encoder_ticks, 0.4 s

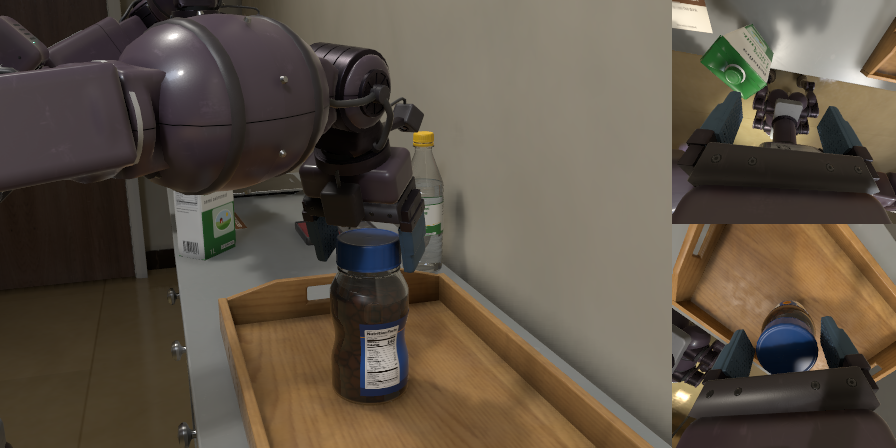R joints -48 113 98 106 108 -71 -17, 700 -363 163, 22 26 -94, 77 -64 0, 83. L joints 153 72 -72 122 122 -99 87, 577 106 285, 0 0 -100, 0 -100 0, 94. Torso joints 47. Camera 505 -1011 380, 23 93 -27, 97 -25 -2
1507,3339,3158,3251,3280,1236,1858,83,3793,2866,1224,3433,3431,921,3038,94,47

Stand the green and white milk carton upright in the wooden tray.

1541,3340,3172,3238,3295,1190,1861,91,3796,2889,1219,3443,3436,921,3095,94,47
